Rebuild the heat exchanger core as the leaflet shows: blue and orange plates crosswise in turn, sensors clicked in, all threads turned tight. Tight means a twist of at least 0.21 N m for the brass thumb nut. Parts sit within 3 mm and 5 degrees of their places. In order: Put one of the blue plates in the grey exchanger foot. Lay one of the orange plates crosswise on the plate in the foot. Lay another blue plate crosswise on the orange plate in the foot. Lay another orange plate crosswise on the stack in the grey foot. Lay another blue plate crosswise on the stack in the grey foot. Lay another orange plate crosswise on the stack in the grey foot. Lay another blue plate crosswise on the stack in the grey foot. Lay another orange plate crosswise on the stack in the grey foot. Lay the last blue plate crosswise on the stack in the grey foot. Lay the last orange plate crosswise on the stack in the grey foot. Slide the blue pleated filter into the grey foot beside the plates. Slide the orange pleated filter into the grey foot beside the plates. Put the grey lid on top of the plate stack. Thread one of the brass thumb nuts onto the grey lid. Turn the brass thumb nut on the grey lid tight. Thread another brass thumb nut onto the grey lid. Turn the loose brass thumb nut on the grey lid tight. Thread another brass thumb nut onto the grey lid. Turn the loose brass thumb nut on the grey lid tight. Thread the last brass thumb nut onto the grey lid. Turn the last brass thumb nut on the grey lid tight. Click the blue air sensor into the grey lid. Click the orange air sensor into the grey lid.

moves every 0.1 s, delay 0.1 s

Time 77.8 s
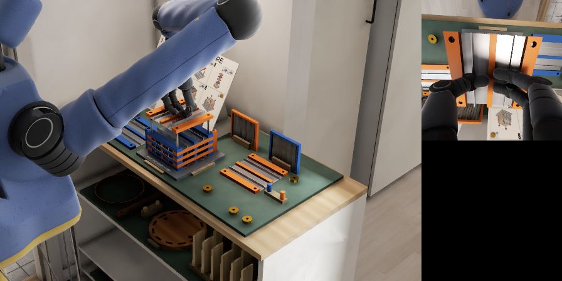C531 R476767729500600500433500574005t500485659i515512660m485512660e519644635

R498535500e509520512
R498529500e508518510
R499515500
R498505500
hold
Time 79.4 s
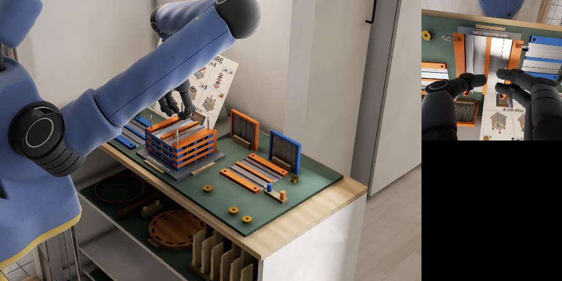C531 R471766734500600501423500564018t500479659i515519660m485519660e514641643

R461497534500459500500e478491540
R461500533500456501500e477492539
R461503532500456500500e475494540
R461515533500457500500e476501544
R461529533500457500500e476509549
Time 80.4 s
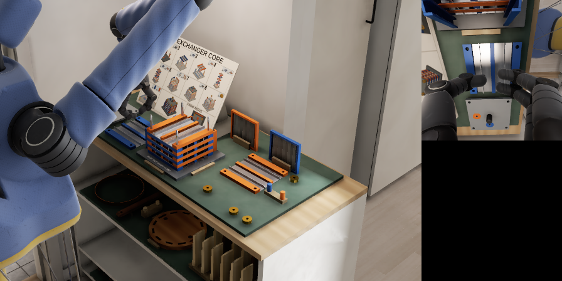C531 R435792766500600499424499435019t500479658i515520660m485520660e489649691

R498520501502498500500
R499507499501500500500
R499502499
hold
hold
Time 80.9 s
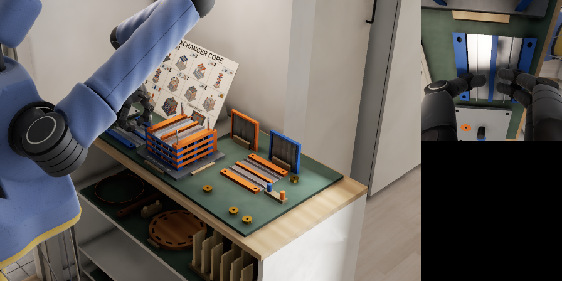C531 R434799766500600500426500432019t500479658i515520660m485520660e490652693

hold
hold
hold
R499499499
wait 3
R498506500
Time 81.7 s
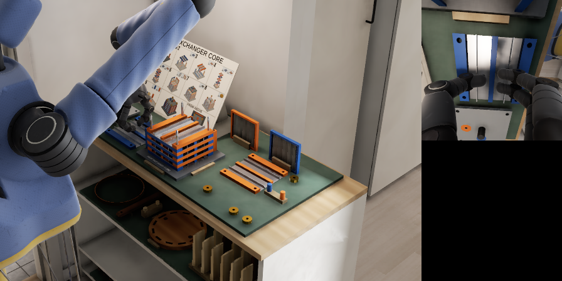C531 R434799766500600500426500432019t500479658i515520660m485520660e490652693

R498512500500501500500
R498512500
R498508500
R498504500
hold
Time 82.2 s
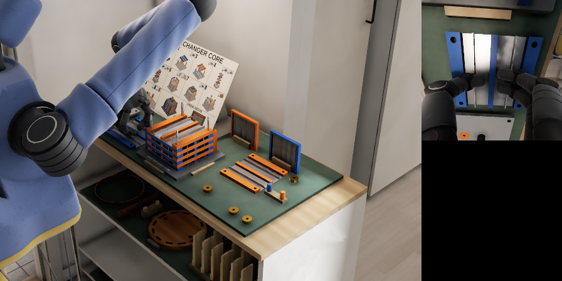C531 R434805766500600500426500433018t500479658i515519660m485520660e491656695

hold
Rt500506501i500495500m500495500
hold
Rt500505500i500495500m500495500
Rt500504500i500495500m500495500
Rt500503500i500495500m500495500
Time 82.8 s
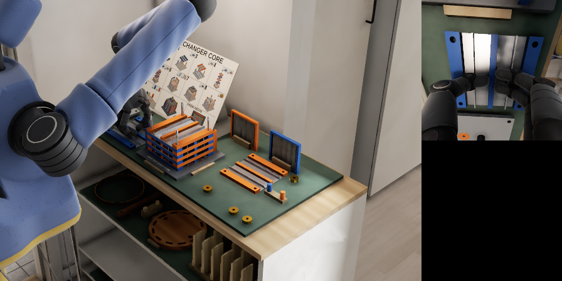C531 R434805766500600500426500433008t500485659i515515660m485515660e491656695

Rt500498500i500499500m500499500
Rt500500498i500498498m500498498
Rt500502498
Rt500503498i500497498m500497498
R499498500m500498499
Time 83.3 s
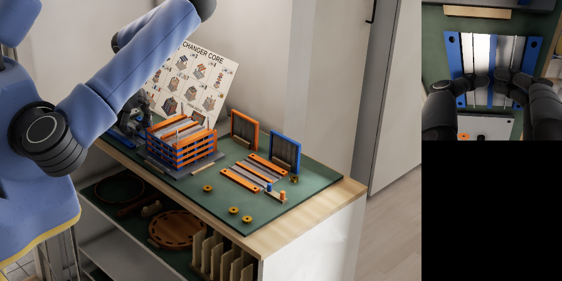C531 R434804766500600500426500433005t500485658i515512660m485512659e491656695

hold
R499497500t500503499
Rt500504498m500498499
R498496500i500497499m500497499
R498494500t500505498i500496499
R499489500t500505497m500496498
